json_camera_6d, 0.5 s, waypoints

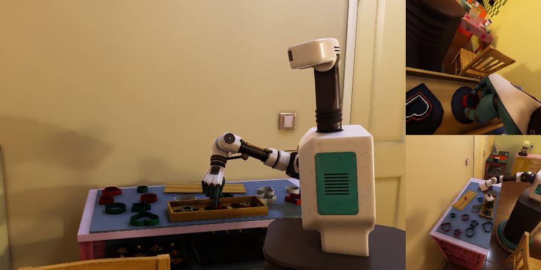R 54 257 1463, 0 99 16, -31 15 -94, 20, tips 15 23 125, 15 71 126, 6 44 67, -10 41 60, -21 41 54. Base. Camera 532, 0 -99 -16
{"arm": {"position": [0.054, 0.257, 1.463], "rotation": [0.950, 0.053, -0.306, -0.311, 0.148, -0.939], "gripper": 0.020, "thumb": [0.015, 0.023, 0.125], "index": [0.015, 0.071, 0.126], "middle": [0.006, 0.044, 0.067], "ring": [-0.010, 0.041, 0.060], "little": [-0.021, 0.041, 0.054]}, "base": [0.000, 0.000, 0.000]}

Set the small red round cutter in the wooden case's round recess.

{"arm": {"position": [0.054, 0.264, 1.464], "rotation": [0.950, 0.054, -0.307, -0.312, 0.147, -0.939], "gripper": 0.005, "thumb": [0.015, 0.029, 0.124], "index": [0.015, 0.066, 0.125], "middle": [0.006, 0.044, 0.067], "ring": [-0.010, 0.041, 0.059], "little": [-0.021, 0.041, 0.054]}, "base": [0.000, 0.000, 0.000]}
